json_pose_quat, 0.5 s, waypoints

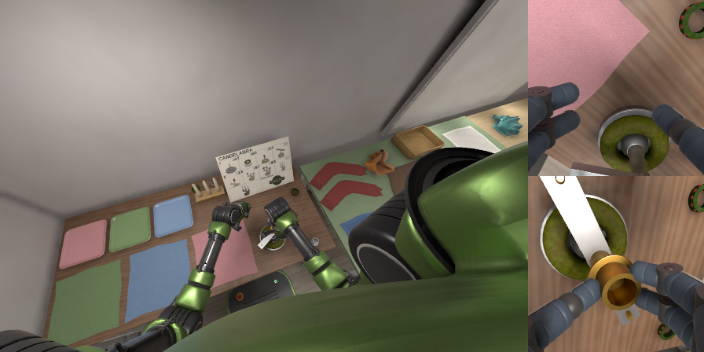R 332 -162 180, 30 5 -95, 94 17 31, 21, tips 0 -19 144, 12 19 146, -12 20 146. L 425 -32 167, 0 0 -100, 60 -80 0, 55, tips 0 37 145, 12 -36 146, -12 -35 146. Base. Head -20 58. Camera 97 -23 1073, 50 -18 -85, -34 -94 0
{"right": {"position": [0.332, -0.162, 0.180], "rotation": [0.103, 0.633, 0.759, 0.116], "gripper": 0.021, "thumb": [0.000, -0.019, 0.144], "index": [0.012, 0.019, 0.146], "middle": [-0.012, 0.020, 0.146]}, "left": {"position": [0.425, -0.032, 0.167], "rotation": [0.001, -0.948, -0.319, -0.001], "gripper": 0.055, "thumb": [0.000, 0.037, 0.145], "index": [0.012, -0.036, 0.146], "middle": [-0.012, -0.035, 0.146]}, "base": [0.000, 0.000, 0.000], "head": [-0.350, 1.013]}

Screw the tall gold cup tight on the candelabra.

{"right": {"position": [0.332, -0.160, 0.181], "rotation": [0.128, 0.803, 0.575, 0.087], "gripper": 0.007, "thumb": [0.000, 0.001, 0.136], "index": [0.012, 0.002, 0.140], "middle": [-0.012, 0.002, 0.139]}, "left": {"gripper": 0.056}, "head": [-0.352, 1.013]}
